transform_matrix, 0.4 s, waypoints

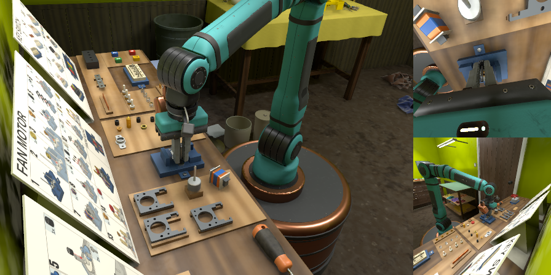R 607 155 34, 0 0 -100, 99 -17 0, 11. Camera 964 728 565, -49 -66 -57, -82 56 7
matrix: 0.167 0.986 -0.004 0.607 0.986 -0.167 0.004 0.155 0.004 -0.004 -1.000 0.034; gripper: 0.011

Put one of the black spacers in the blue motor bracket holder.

matrix: 0.179 0.984 0.002 0.607 0.984 -0.179 0.005 0.155 0.005 0.001 -1.000 0.034; gripper: 0.026
